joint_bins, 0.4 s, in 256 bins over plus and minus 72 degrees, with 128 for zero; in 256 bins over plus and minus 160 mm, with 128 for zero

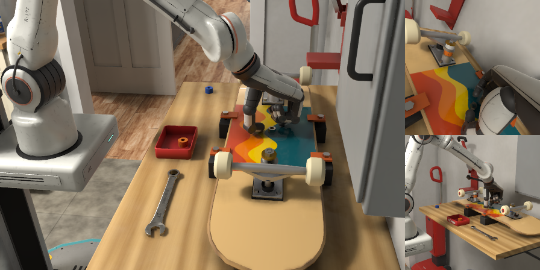R joints 8 14 111 34 38 -80, 644 21 56, 0 0 -100, 87 49 0, 21, tips 24 37 155, 24 97 156, 9 62 105, -14 57 92, -30 55 84. Torso joints 492. Base. Camera 647 -903 573, -16 85 -50, 99 16 -4

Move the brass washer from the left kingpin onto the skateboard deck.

123 120 126 110 129 153 39 128 128 128 128 128 128 128 128 128 128 128 128 128 128 128 128 128 128 128
